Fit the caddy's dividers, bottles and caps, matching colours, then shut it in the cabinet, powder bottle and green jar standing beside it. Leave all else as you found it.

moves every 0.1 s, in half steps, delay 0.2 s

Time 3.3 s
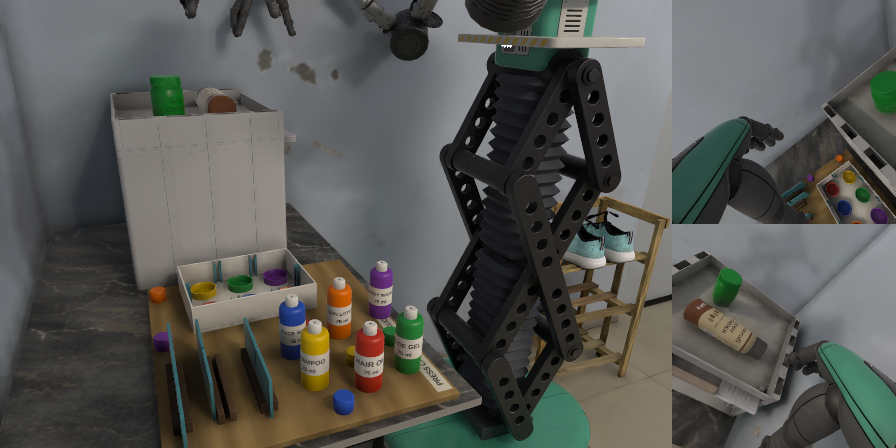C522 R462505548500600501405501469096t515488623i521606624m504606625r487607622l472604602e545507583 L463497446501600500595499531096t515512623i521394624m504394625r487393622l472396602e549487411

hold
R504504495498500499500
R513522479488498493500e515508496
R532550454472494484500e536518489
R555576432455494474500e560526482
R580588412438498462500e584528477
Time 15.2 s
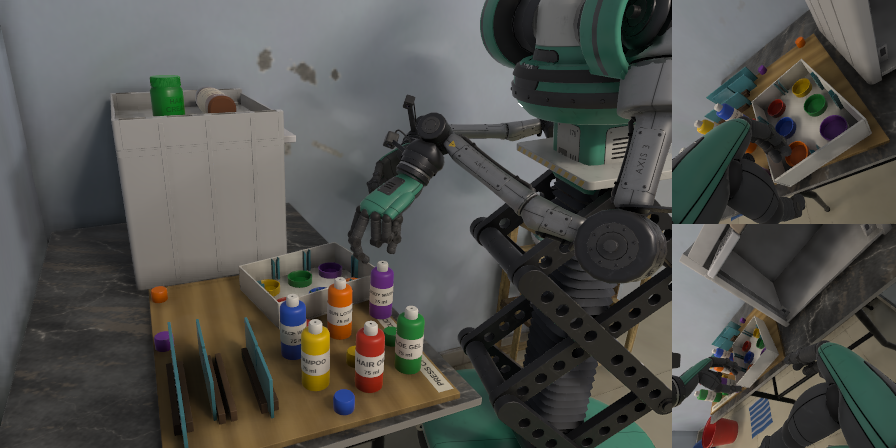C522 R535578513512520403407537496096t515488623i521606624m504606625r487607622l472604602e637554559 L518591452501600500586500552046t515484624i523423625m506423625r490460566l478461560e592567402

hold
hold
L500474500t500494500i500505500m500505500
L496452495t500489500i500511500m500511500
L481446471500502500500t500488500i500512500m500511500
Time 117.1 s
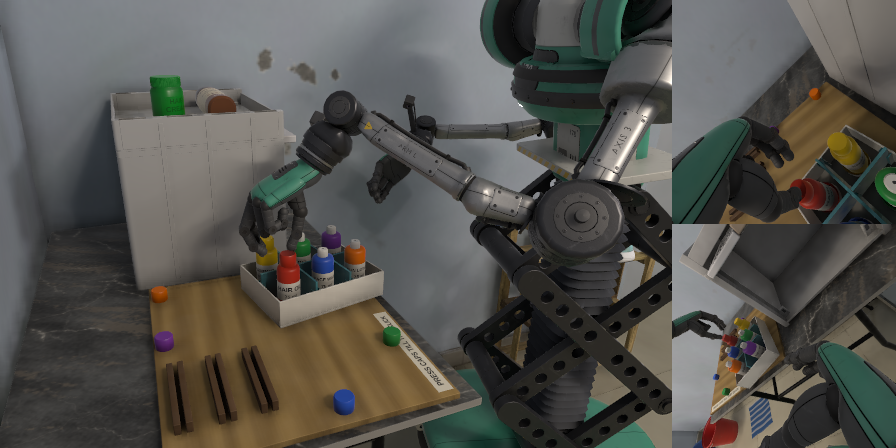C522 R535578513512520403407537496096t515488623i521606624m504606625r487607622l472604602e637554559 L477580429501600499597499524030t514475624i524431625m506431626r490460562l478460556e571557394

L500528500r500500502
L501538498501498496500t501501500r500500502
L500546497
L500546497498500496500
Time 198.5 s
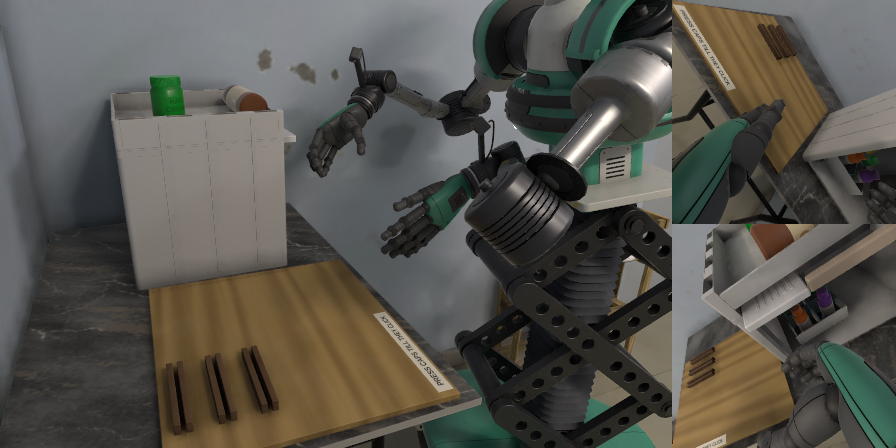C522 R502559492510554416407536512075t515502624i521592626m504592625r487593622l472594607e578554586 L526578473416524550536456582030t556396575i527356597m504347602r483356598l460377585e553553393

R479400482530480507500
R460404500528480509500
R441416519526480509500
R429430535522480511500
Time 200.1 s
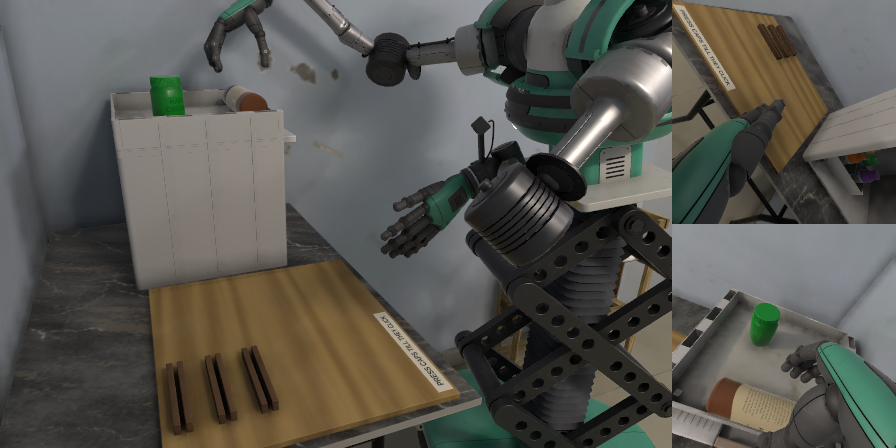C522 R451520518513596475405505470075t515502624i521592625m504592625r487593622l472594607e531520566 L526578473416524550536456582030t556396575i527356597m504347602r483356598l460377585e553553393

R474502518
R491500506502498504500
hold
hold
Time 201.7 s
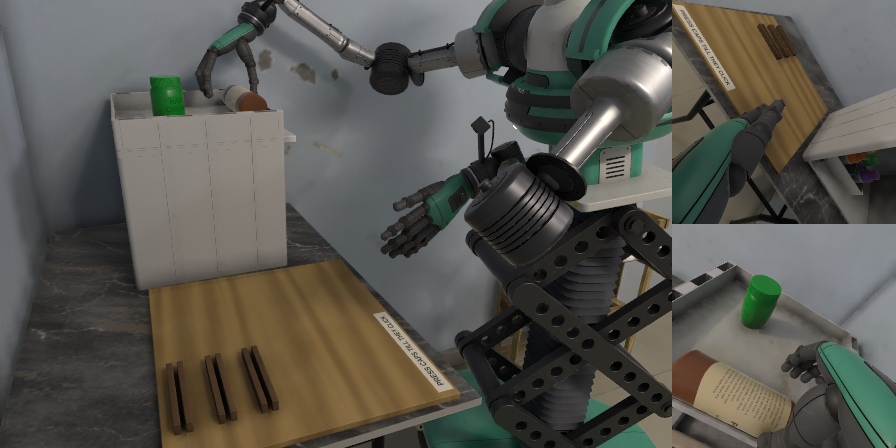C522 R446534522507598483407500463076t515501624i521592625m504592625r487593622l472594607e533526567 L526578473416524550536456582030t556396575i527356597m504347602r483356598l460377585e553553393

R488520496
R497522498
R502516501
hold
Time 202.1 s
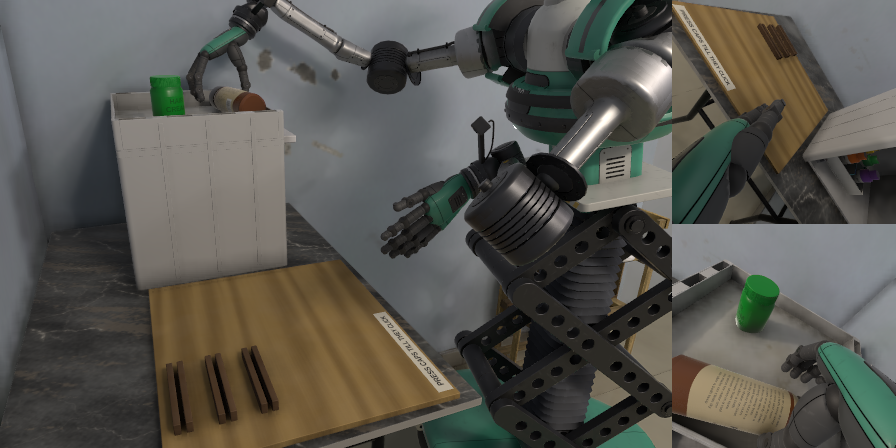C522 R442536520507598483407501463076t515501624i521592625m504592625r487593622l472594607e531525564 L526578473416524550536456582030t556396575i527356597m504347602r483356598l460377585e553553393

R500500500
Rt500503500i500496500m500497500r500497500l501491502
Rt500509500i500490500m500492500r500492500l501485502
Rt500512500i500487500m500488500r500488500l500484501
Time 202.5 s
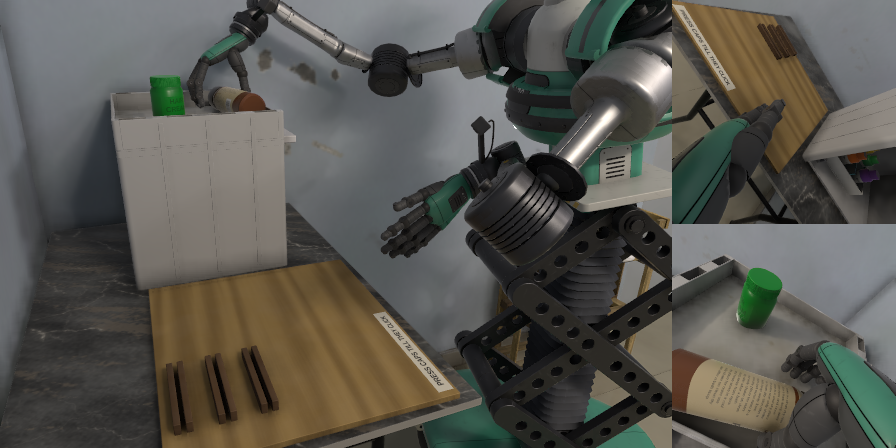C522 R442539520507598483407500463075t515502624i521592625m504592625r487593622l472593607e532526564 L526578473416524550536456582030t556396575i527356597m504347602r483356598l460377585e553553393

Rt500499500i500487500m500488500r500488500l500488500
Ri500488500m500488500r500488500l500501500
Rt500503500i500500501m500501500r500494500l501500500
Rt501518499i500497499m500500499r500497500l500499500
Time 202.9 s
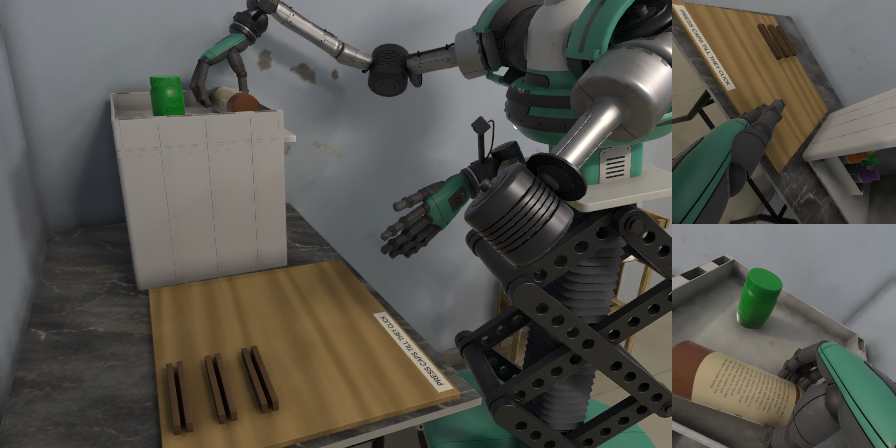C522 R442539520507598483407500463056t515507624i521576625m504578625r487579622l472576609e532526564 L526578473416524550536456582030t556396575i527356597m504347602r483356598l460377585e553553393

Rt502532495i500490497m500496498r500498500l500498500
Rt502538491i500483496m500491498r500495499l500498500
Rt501534491r501494499l501497500
Rt501535491i499479496m500489498r501493499
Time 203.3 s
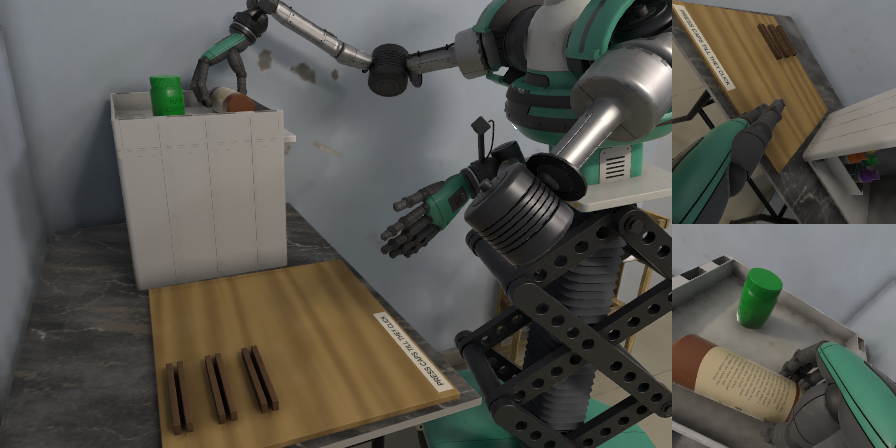C522 R442539520507598483407500463047t516514624i521575625m504577625r487576622l472577609e532526564 L526578473416524550536456582030t556396575i527356597m504347602r483356598l460377585e553553393

Ri499479495l501497500
hold
Rt500536490l501497500
hold
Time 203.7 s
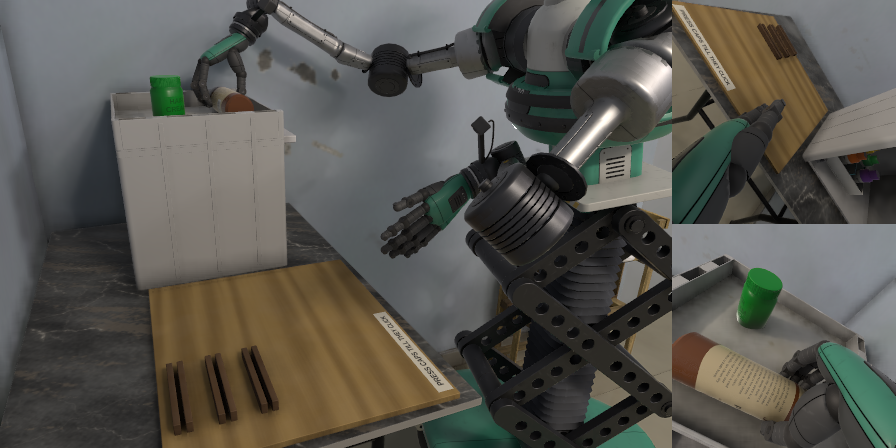C522 R442539520507598483407500463046t517514624i521574625m504575625r488574622l472575609e532526564 L526578473416524550536456582030t556396575i527356597m504347602r483356598l460377585e553553393

R500494500
R501474498
R501452496498498503500
R501444488493490512500t499536490r500494499e498482506
R501448481487480521500
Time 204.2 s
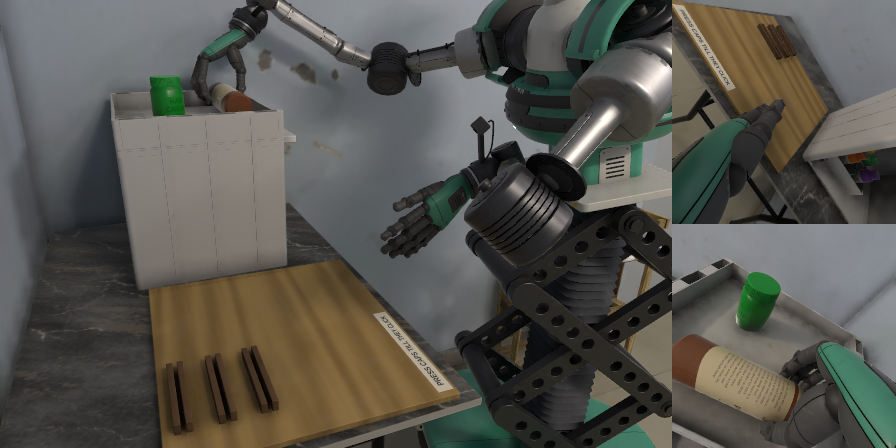C522 R442535520507598483407500463045t517514625i521574625m504575625r488574622l473575609e531526564 L526578473416524550536456582030t556396575i527356597m504347602r483356598l460377585e553553393

R503456480485476524500
R504462478484476525500
R505468479485478527500t498536490
R509468482486478529500
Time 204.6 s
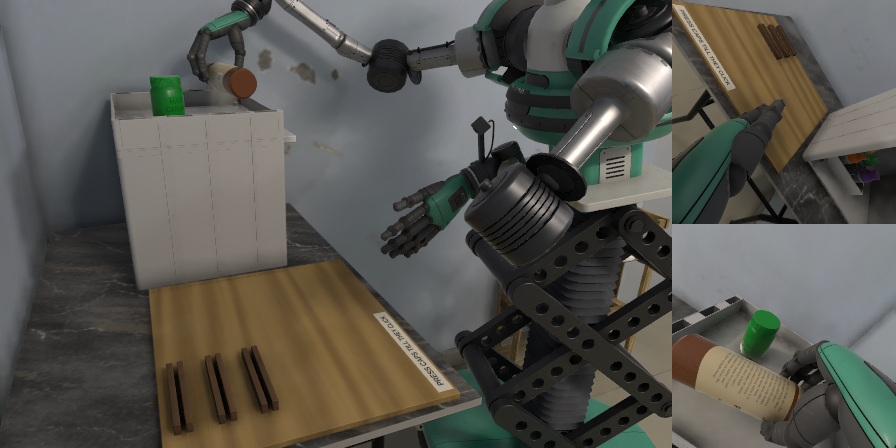C522 R442525516495597475415483451045t517514625i521574625m504575625r487573622l473575609e531524565 L526578473416524550536456582030t556396575i527356597m504347602r483356598l460377585e553553393

R515472486486478529500
R520476490486480529500
R526484495487480531500
R531490498490480530500
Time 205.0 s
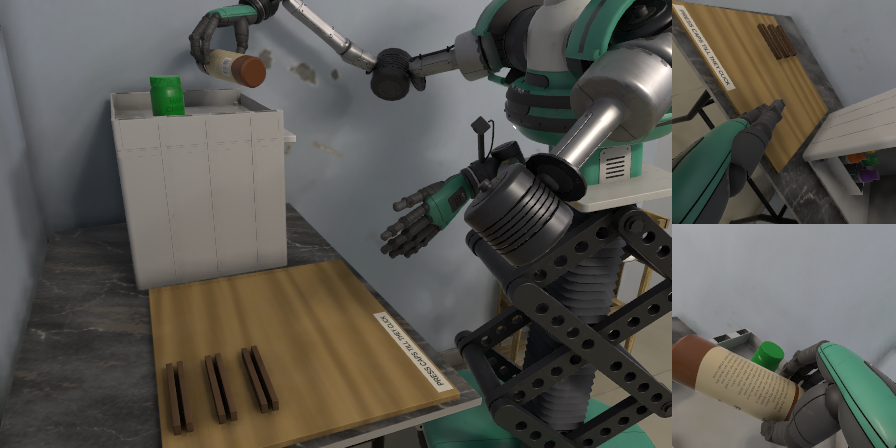C522 R443519512480591464429461441046t517514625i521574625m504575625r487573622l473575609e534529567 L526578473417524550536456582030t556396575i527356597m504347602r483356598l460377585e553553393

R541498505492484531500t497537490i500481495m501491498
R548506513495486534500
R559520524498488536500
R568532533501490536500
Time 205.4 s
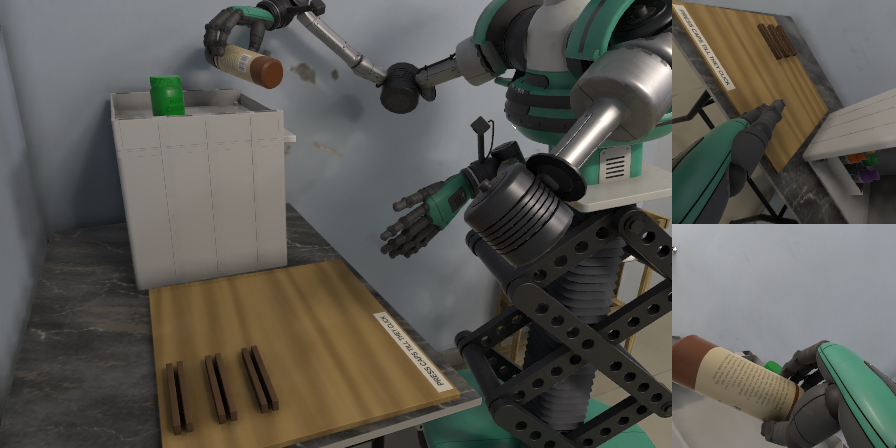C522 R450517512465582454449442436046t516514625i521574625m504575625r487574622l473575609e541537572 L526578473417524550536456582030t556396575i527356597m504347602r483356598l460377585e553553392

R575548540509496534500
R574558545516500532500
R570566547520502530500
R563572549523506527500
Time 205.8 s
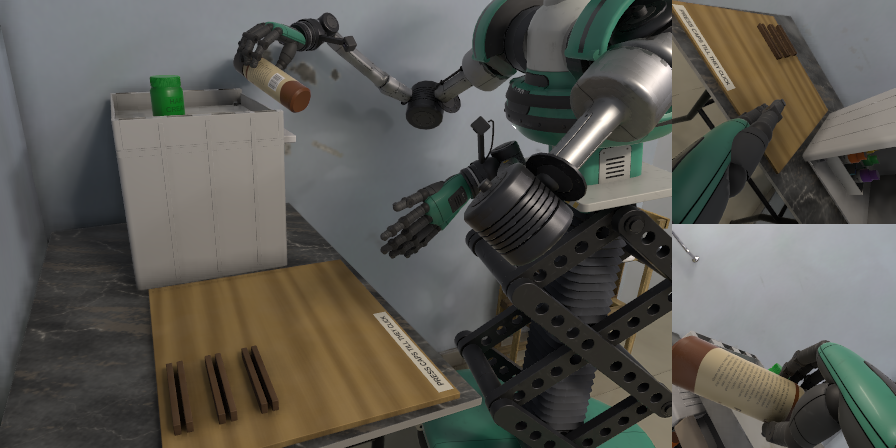C522 R464525519446572456470434431046t515514625i521573625m504575625r487574622l473575609e558549580 L526578473417524550537456582030t556396575i527356597m504347602r483356598l460377585e553553392

R553574546527508525500
R544572542528510523500
R533568539529510521500
R525566536530512520500
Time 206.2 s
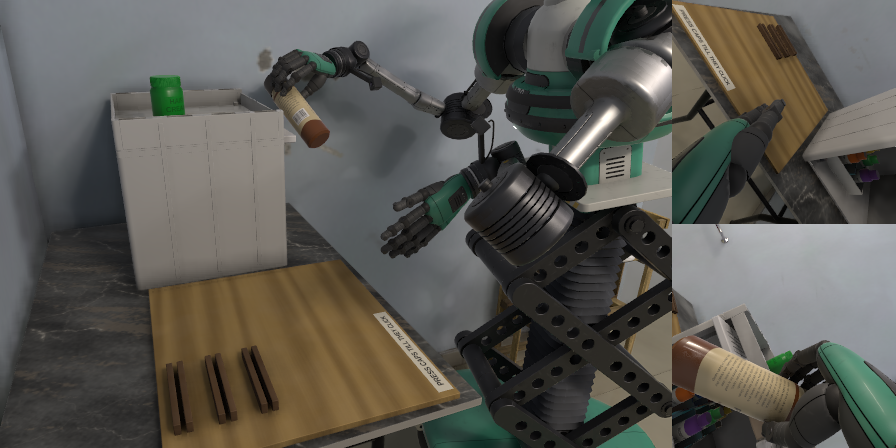C522 R476539529430565470480442421046t515514625i521573625m504575625r487574622l473575609e581556585 L526578473417524550537456582030t556396575i527356597m504347602r483356598l460377585e553553392

R518564533530512520500
R513560529530512520500
R504556525530512520500
R499554519531512518500
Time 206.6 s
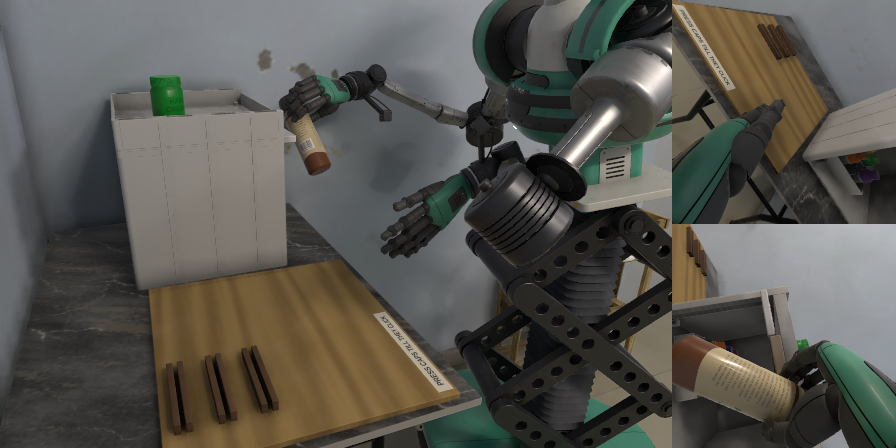C522 R480553537418557490481456412046t515514625i521573625m504575625r487574622l473575609e597561582 L526578473417524550537456582030t556396575i527356597m504347602r483356598l460377585e553553392

R492550514531512518500
R486546512530512520500
R481546509530512520500
R476544505531512518500
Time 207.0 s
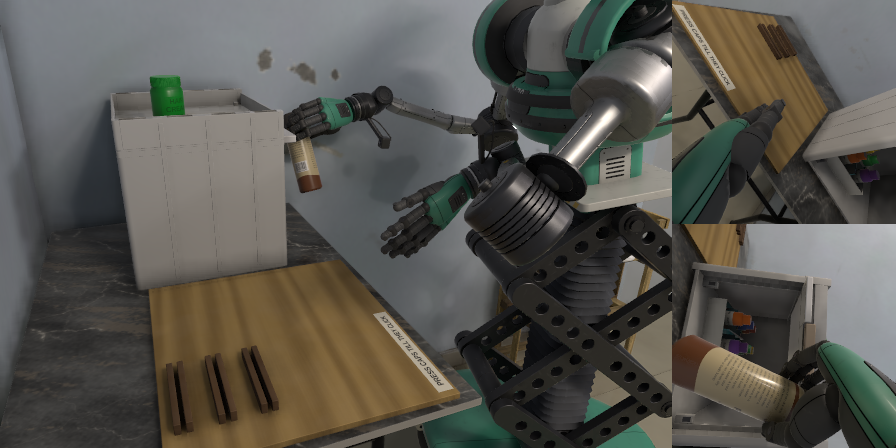C522 R479563542411544508478474406046t515514625i521573625m504575625r487574622l473575609e605563579 L526578473416524550536456582030t556396575i527356597m504347602r483356598l460377585e553553393

R472540501531510518500
R470536500529510519500
R474528498524508515500r501493498l499498500
R481520499517506510500
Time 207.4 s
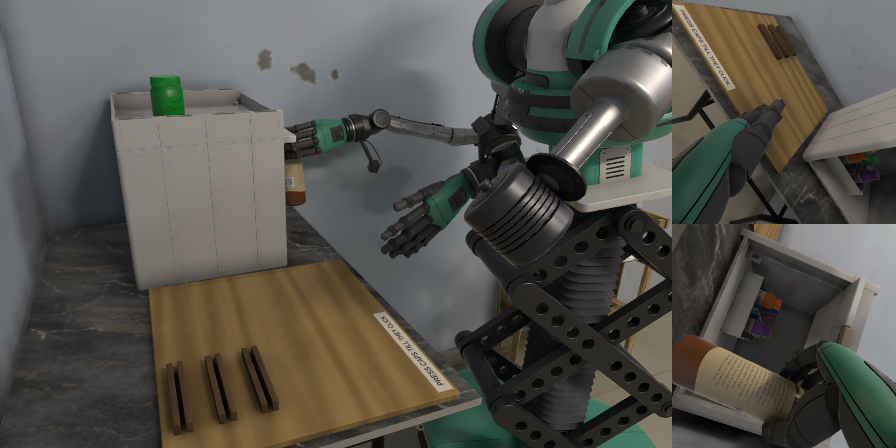C522 R473572544407527524473492404046t515514625i521573625m504575625r487574622l473575609e605567574 L526578473416524550536456582030t556396575i527356597m504347602r483356598l460377585e553553393

R490510500
R498502499502502501500
Rr501494499l501497500
R500498500500500500500
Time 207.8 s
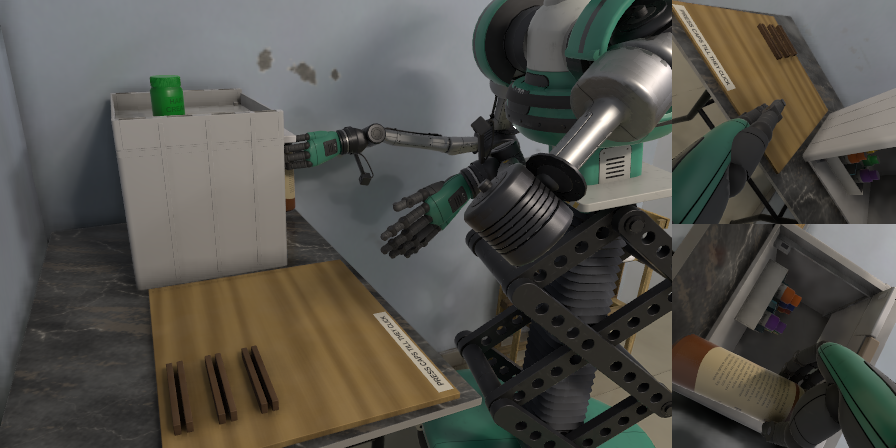C522 R469576544406518530470500405046t515514625i521573625m504575625r487574622l472575609e603570570 L526578473416524550536456582030t556396575i527356597m504347602r483356598l460377585e553553393

hold
hold
R500494497493500502500
R494490495489500504500
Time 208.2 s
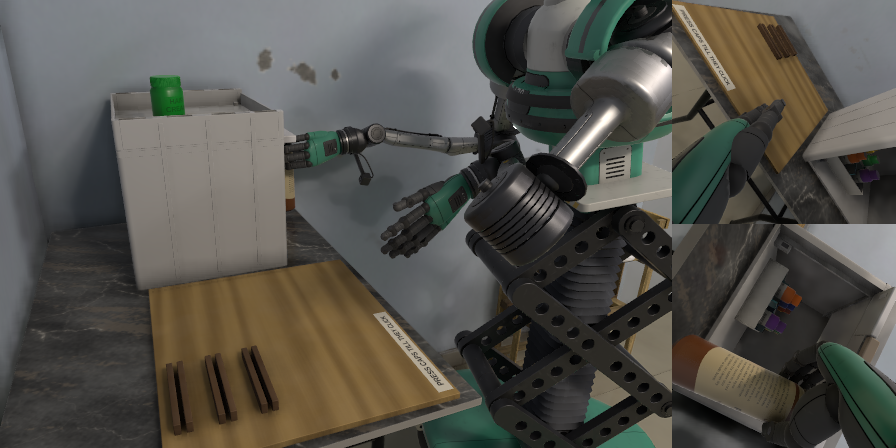C522 R469576544406518530469500405046t515514625i521573625m504575625r488574622l473575609e603570569 L526578473416524550536456582030t556396575i527356597m504347602r483356598l460377585e553553393

R471492486492500504500e471510486
R445496477e445520470
R433498473e432520465
R431498472e431516466
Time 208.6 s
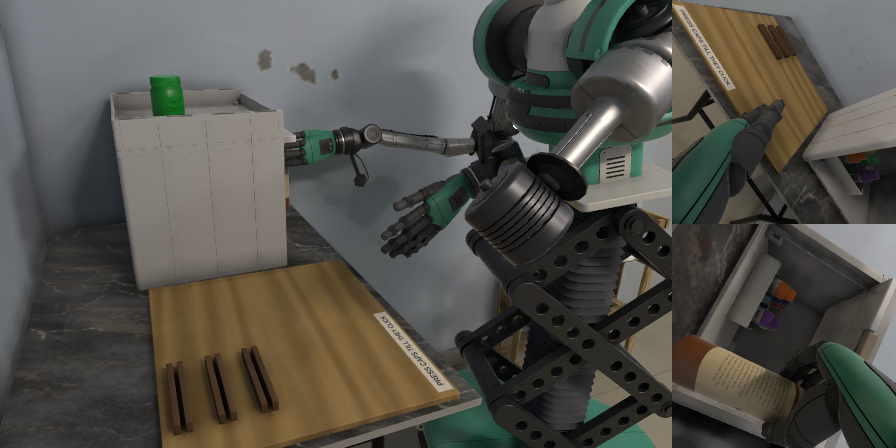C522 R465574542406517529469494405046t515514625i521573625m504575625r488574622l473575609e600571569 L526578473416524550536456582030t556396575i527356597m504347602r483356598l460377585e553553393

R431498472e431510469
R433498473e431502472
R433498473e433496473
R434498471e433492473
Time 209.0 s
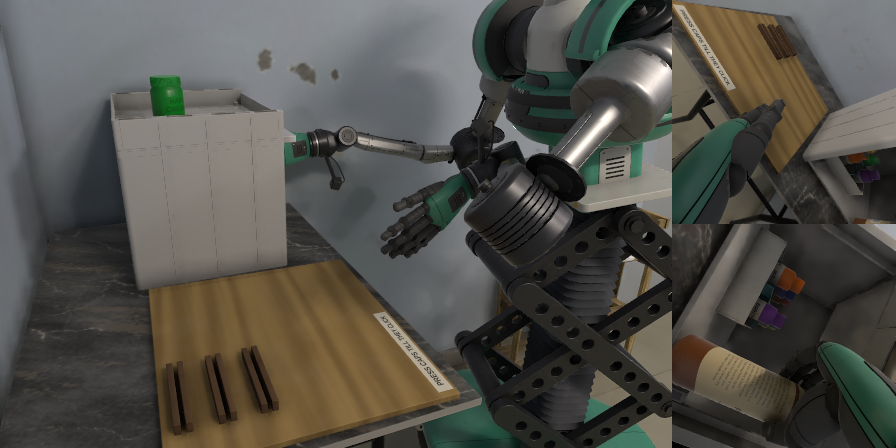C522 R450575536406517530469494405046t515514625i521573625m504575625r488574622l473575609e585574561 L526578473416524550536456582030t556396575i527356597m504347602r483356598l460377585e553553393

R434500471e432490475
R433500473e432484477
R437500478e437480484
R443498486
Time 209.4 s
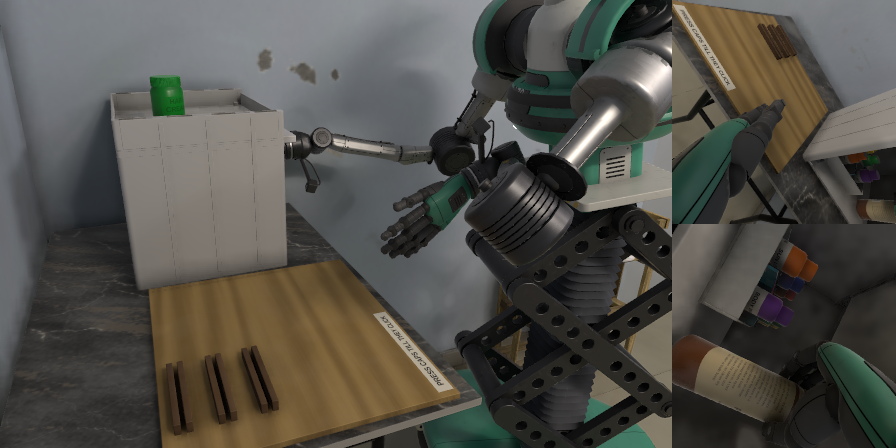C522 R436575530406517530469494405046t515514625i521573625m504575625r488574622l473575609e571573555 L526578473416524550536456582030t556396575i527356597m504347602r483356598l460377585e553553393

R452500497
R461502506
R475508507
R489512504
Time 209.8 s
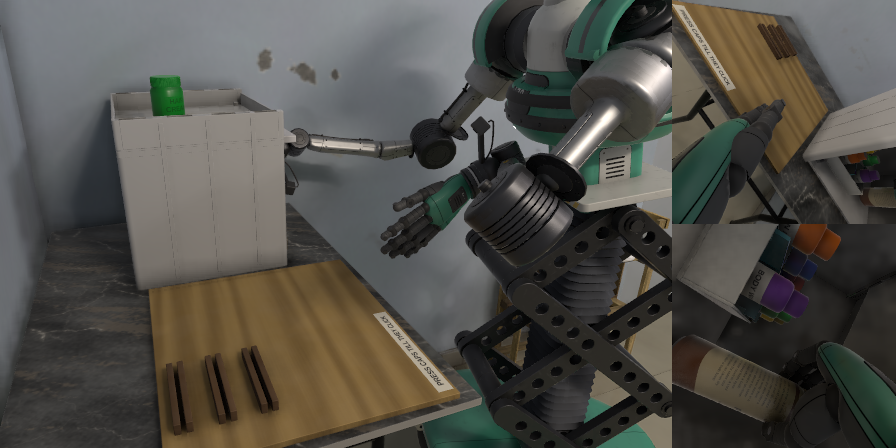C522 R424575528406517530469494405046t515514625i521573625m504575625r488574622l473575609e559568553 L526578473416524550536456582030t556396575i527356597m504347602r483356598l460377585e553553393

R498508503
hold
hold
hold
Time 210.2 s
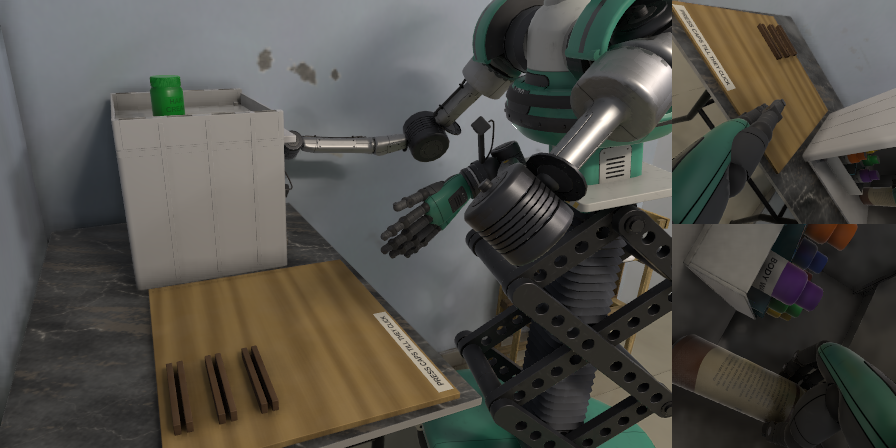C522 R421577529406517530469494405046t515514625i521573625m504575625r488574622l472575609e555564556 L526578473416524550536456582030t556396575i527356597m504347602r483356598l460377585e553553393

R500504500t499519497i500491499m500495499r500497499l500499500
Rt501500500i500500501m500499500r500499500l501500500
Rt500499500i500501500m500501500r500501500l500501500
Rt500499500i500502500m500502500r500502500l500502500
Rm500502500r500503500l500503500
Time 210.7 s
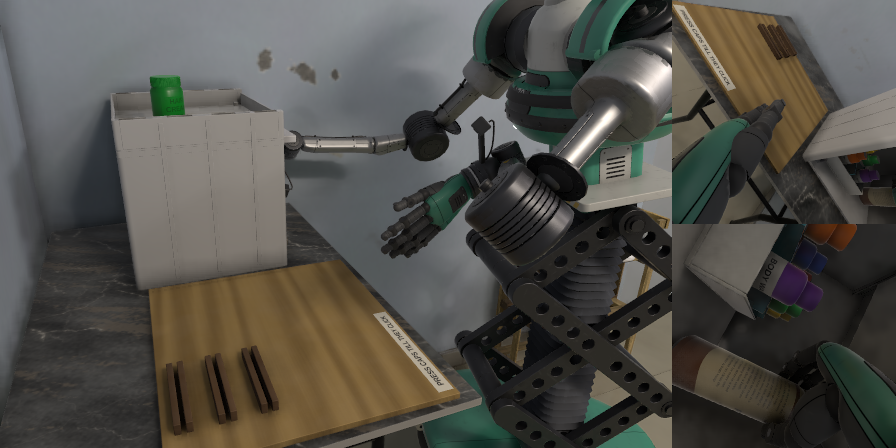C522 R421577529406517529469494405049t515511625i521574626m504576625r487574622l473576609e555564557 L526578473416524550536456582030t556396575i527356597m504347602r483356598l460377585e553553393

Rt501499500i500502500m500503500r500503500l500503500
Rt501495500i500508500m500508500r500509500l500509500
Rt501494500i500509500m500508500r500509500
Rt500497500l501505500
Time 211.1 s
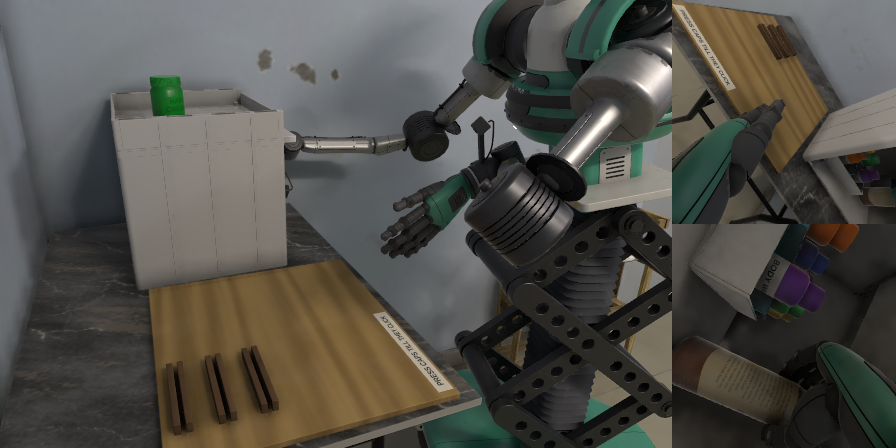C522 R421577529406517530469494405053t515510625i521577626m504579625r487578622l473579609e555564557 L526578473416524550536456582030t556396575i527356597m504347602r483356598l460377585e553553393

Rt500501500
R508498496i500501500l500502500
R523496492
R536496492
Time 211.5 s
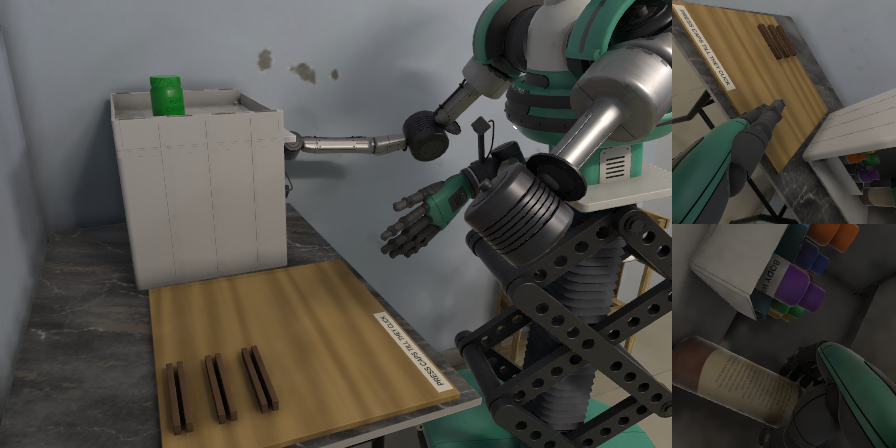C522 R421577529406517530469494405064t515506625i521585626m504586625r487586622l473587609e555564557 L526578473416524550536456582030t556396575i527356597m504347602r483356598l460377585e553553393

R544494498
R553494509
R566496521e566526509
R575498530e574522517
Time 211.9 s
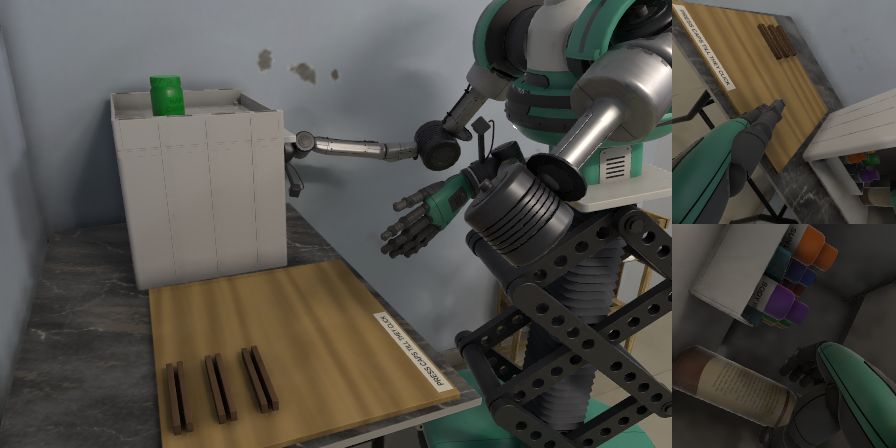C522 R429576528406517529469494405063t515507625i521585626m504586625r487586622l473589609e562569554 L526578473416524550536456582030t556396575i527356597m504347602r483356598l460377585e553553393

R579498534
R579496534
R581496532
R581498532
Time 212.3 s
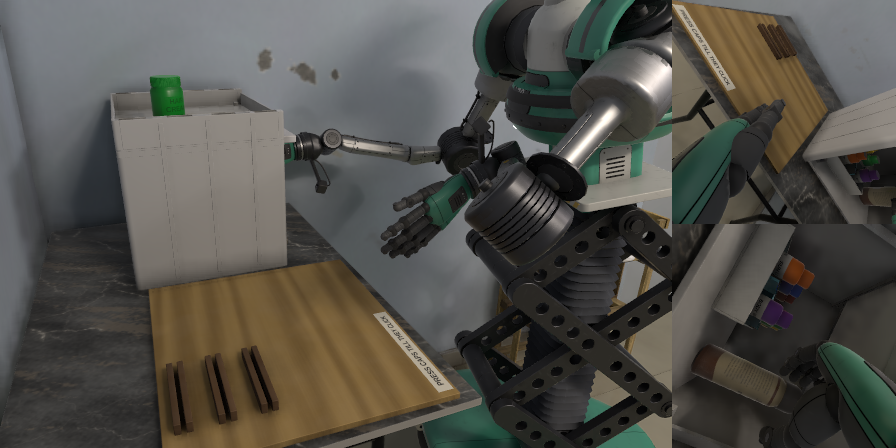C522 R445576535406517529469494405063t515507625i521585626m504586625r487586622l473589609e577573558 L526578473417524550537456582030t556396575i527356597m504347602r483356598l460377585e553553392

R579498534e582490531
R572498531e574486525
R559498524e559484524
R539498514e539486518
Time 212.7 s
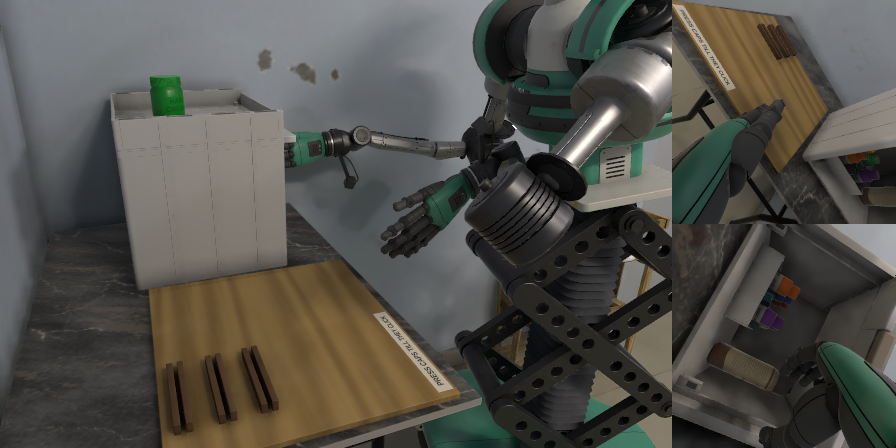C522 R462575541406517529470494405063t515507625i521585626m504586625r487586622l473589609e594572566 L526578473417524550537456582030t556396575i527356597m504347602r483356598l460377585e553553392

Re517494507
R503498502
hold
hold
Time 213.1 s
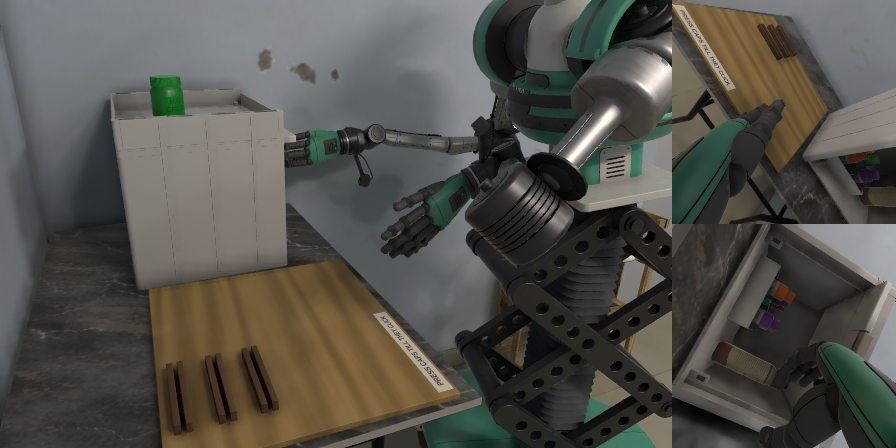C522 R469575544406517529470494405063t515507625i521585626m504586625r487586622l473589609e603569570 L526578473416524550536456582030t556396575i527356597m504347602r483356598l460377585e553553392

R511478496497498498500t500494500i500507500m500506500r500507500l500504499
R523454489495496496500
R534430481494492495500l500504499
R539412474492490494500
R533402469490490493500
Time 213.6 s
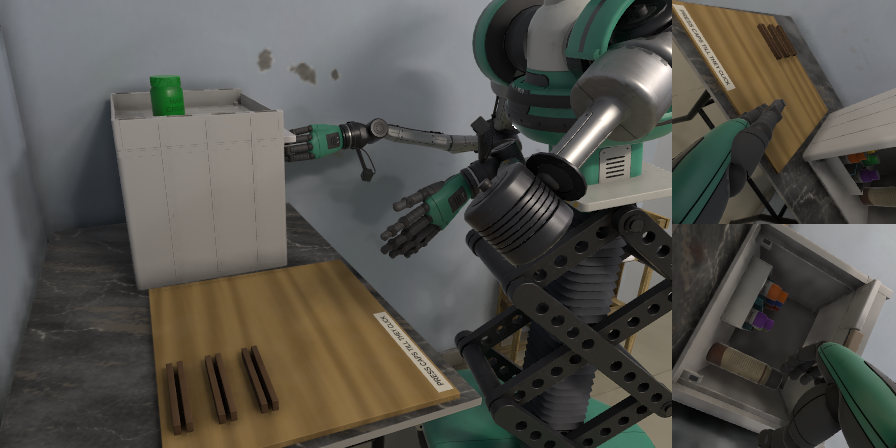C522 R471570543406519527471493405073t515503625i521591626m504590625r487591622l473592608e605570570 L526578473416524550536456582030t556396575i527356597m504347602r483356598l460377585e553553393

R522398464490490493500
R502400457492492491500e434512491
R482404450494494491500e402512488
R462416440496494492500e379504485
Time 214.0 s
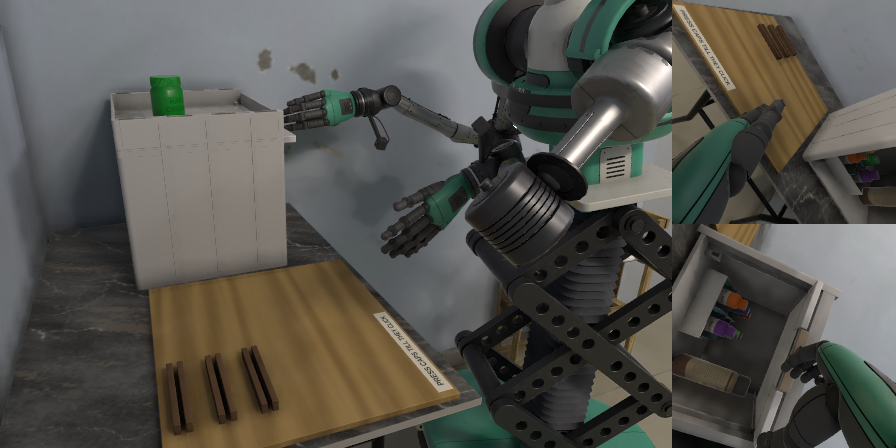C522 R478551536405525519477488403076t515501625i521592626m504592625r487593622l473593608e603570570 L526578473416524550537456582030t556396575i527356597m504347602r483356598l460377585e553553393

R446428435498496493500e367492481
R435440433499498492500e367480471
R428448429502498491500e373470463
R425456427504496491500e382462455
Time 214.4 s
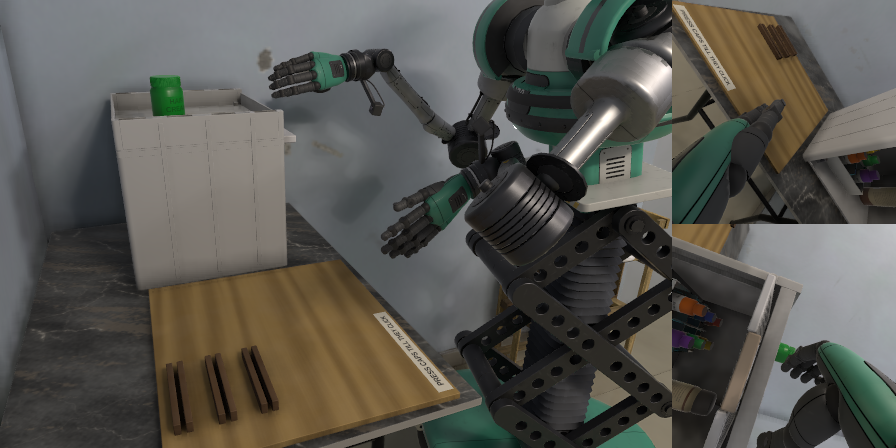C522 R471533524406532515480487403076t515501625i521592626m504592625r487593622l473593608e579571566 L526578473416524550536456582030t556396575i527356597m504347602r483356598l460377585e553553393

R424466424506494489500
R425470420506494489500
R426470418506494489500
R432472417507494488500
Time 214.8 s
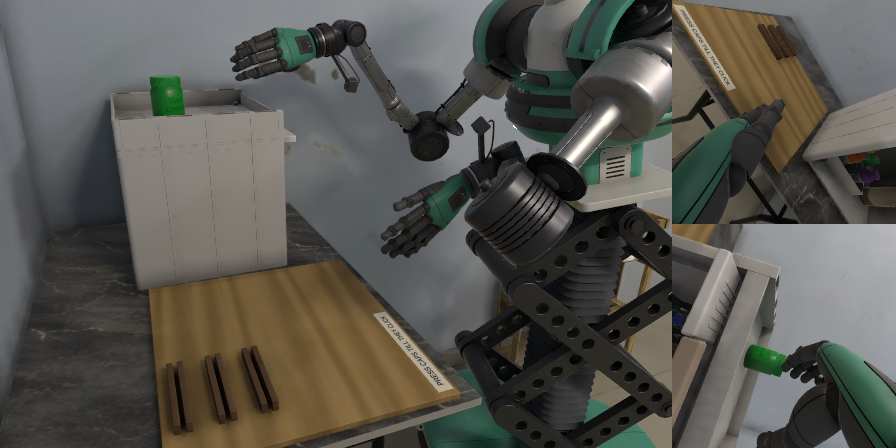C522 R456524509409539515480491402076t515501625i521592626m504592625r487593622l473593608e554563557 L526578473416524550536456582030t556396575i527356597m504347602r483356598l460377585e553553393

R439474418508492486500
R452478430507492488500
R468484446504492491500
R484494471
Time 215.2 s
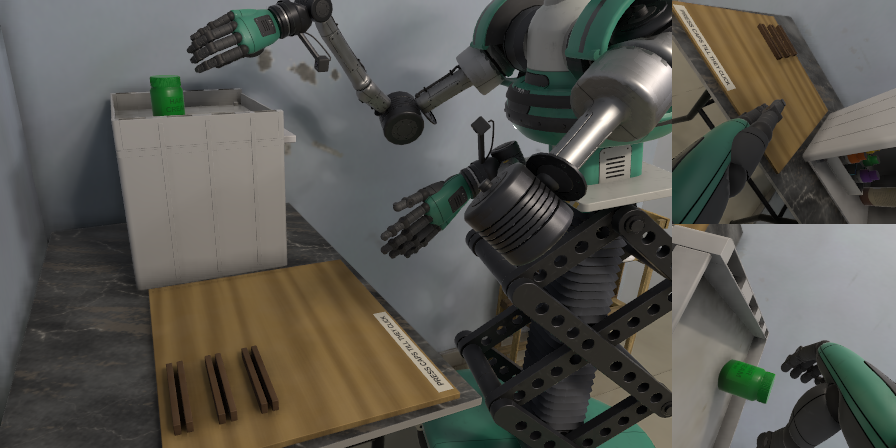C522 R441518492413547514483497401076t515501625i521592626m504592625r487593622l473593608e536549544 L526578473416524550536456582030t556396575i527356597m504347602r483356598l460377585e553553393

R494498491501498498500
hold
hold
R485520504
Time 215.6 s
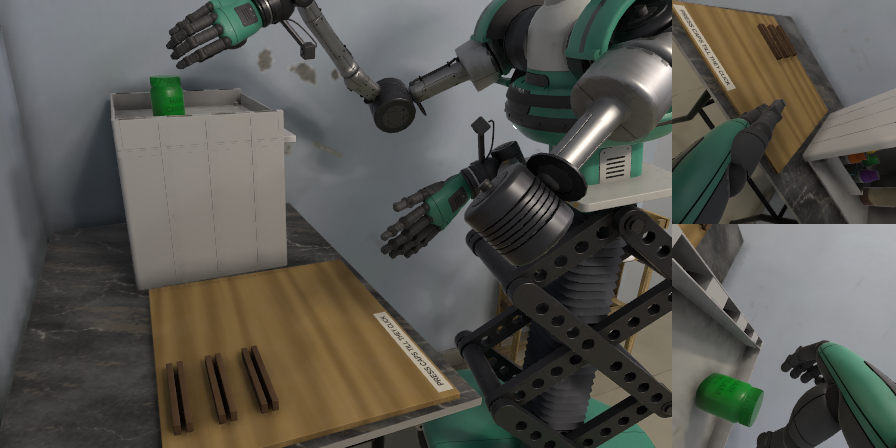C522 R437516485415550512486501401076t515501625i521592626m504592625r487593622l473593608e531543539 L526578473416524550536456582030t556396575i527356597m504347602r483356598l460377585e553553393

R470536507
R458542509
R457538508e496492512
R461532506e493484520
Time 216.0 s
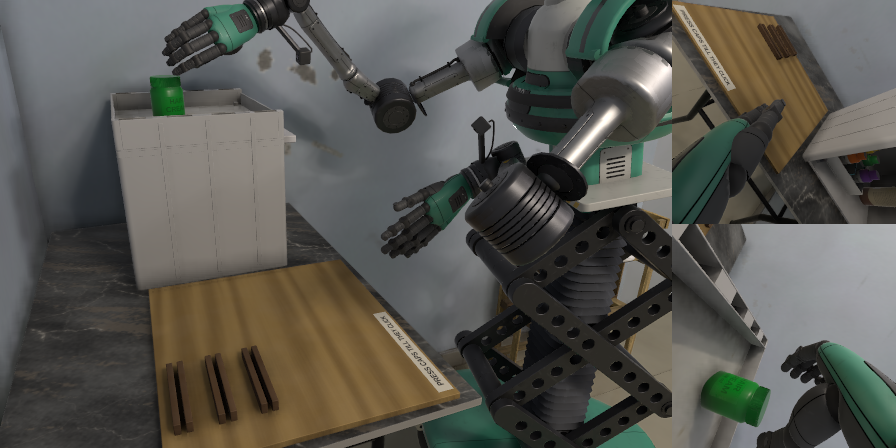C522 R434520486415550512486501401076t515501625i521592626m504592625r487593622l473593608e531543539 L526578473416524550536456582030t556396575i527356597m504347602r483356598l460377585e553553393

R465526507e494486511
R479512505
hold
hold
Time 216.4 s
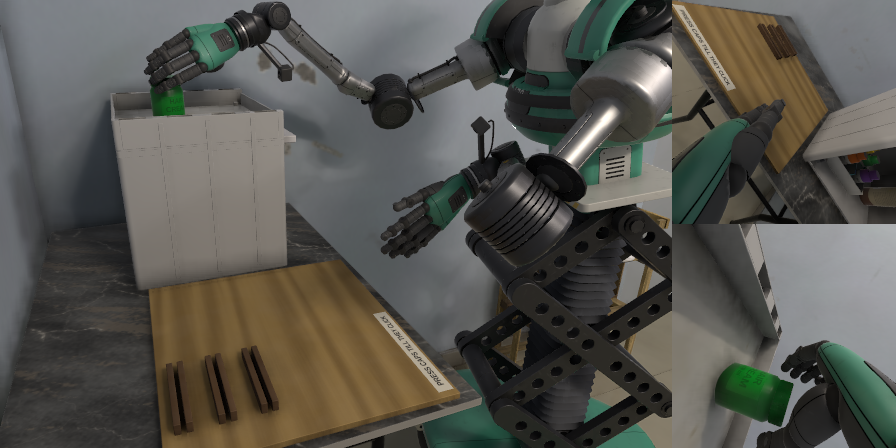C522 R425527487415550513486501401076t515501625i521592626m504592625r487593622l473593608e530541541 L526578473416524550536456582030t556396575i527356597m504347602r483356598l460377585e553553393

Rt500502500i500499500m500497500r500498500l500497501
R500500500t500507500i500493500m500492500r500492500l500491501
Rt500511500i500489500m500488500r500489500l500488501
Rt499511500i500490500m500488500r500489500l500490500
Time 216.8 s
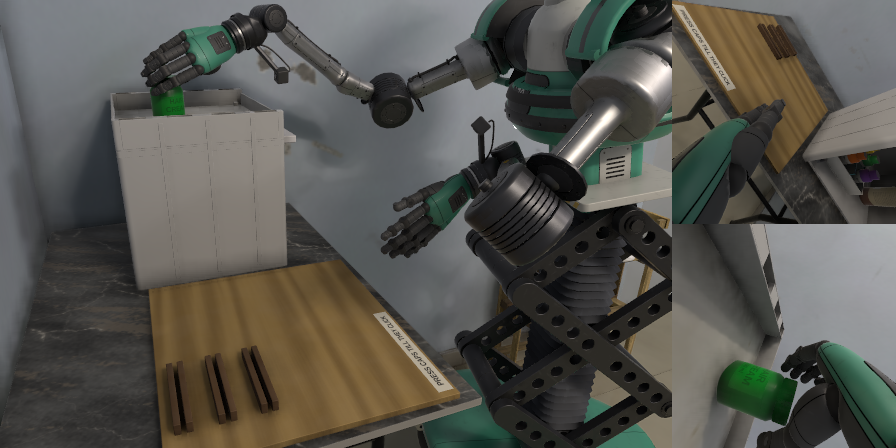C522 R424527487414550512486501401073t515502625i521591626m504590625r487592622l473590609e530541541 L526578473416524550536456582030t556396575i527356597m504347602r483356598l460377585e553553393

Rt499510500i500489500m500488500r500488500l499490500
Rt500510500i500489500m500493500r500489500l499497500
Rt500498500i500499500m500499500r500494500l500497500
Rt501509499i500497499m500499499
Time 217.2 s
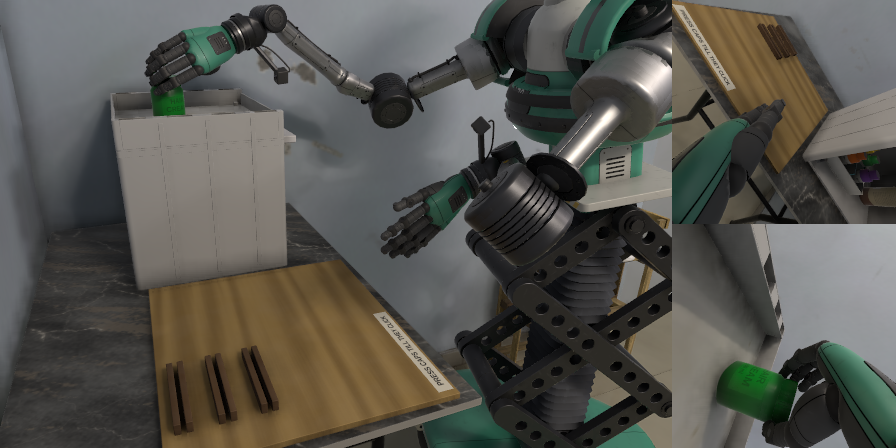C522 R424527487414550512486501401048t515514625i521578626m504575626r487576622l472575610e530541541 L526578473416524550536456582030t556396575i527356597m504347602r483356598l460377585e553553393

Rt502521496i500491498m500496498
Rt502529493i499486497m500493498
Ri499485497
Rt502528494i499481497m500489498r500497500l500497500
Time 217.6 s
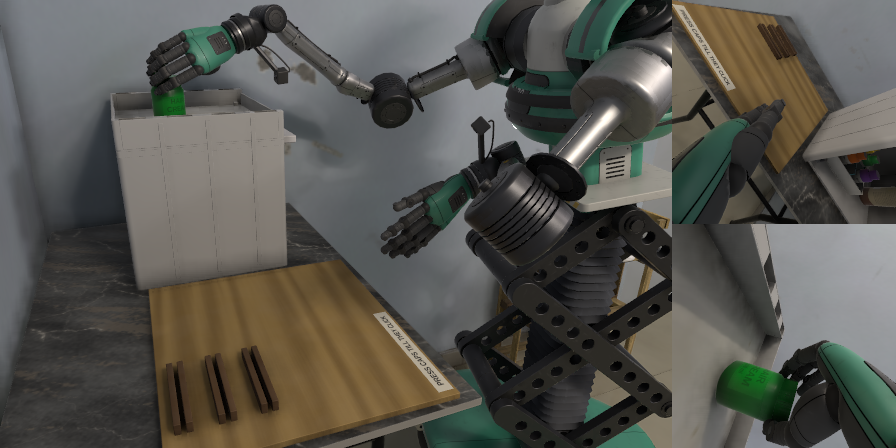C522 R424527487414550512486501401046t515516624i521578625m504576625r487572622l473574610e530541541 L526578473416524550536456582030t556396575i527356597m504347602r483356598l460377585e553553393

Rt502527494m500488498
hold
hold
R502474501
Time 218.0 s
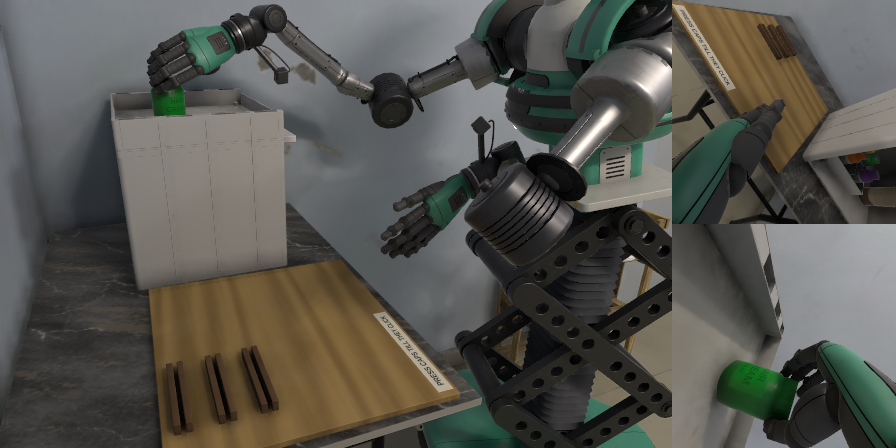C522 R424527487414550512486501401045t515517624i520578626m504575626r487570622l473572610e530541541 L526578473416524550536456582030t556396575i527356597m504347602r483356598l460377585e553553393

R509452504
R538446526
R566458549
R583466563498500499500
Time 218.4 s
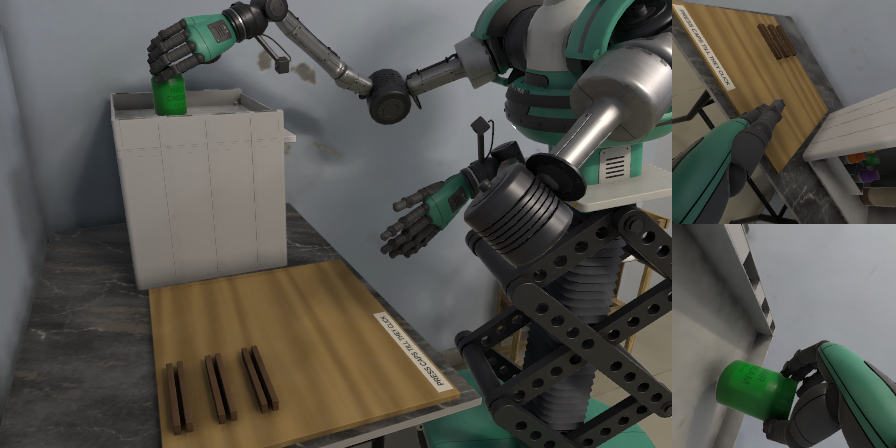C522 R426521488414550512486501401044t515517624i520578626m504575626r487569622l473571610e529538541 L526578473416524550536456582030t556396575i527356597m504347602r483356598l460377585e553553393

R589472565t501528493
R590480566
R590484564
R591492565
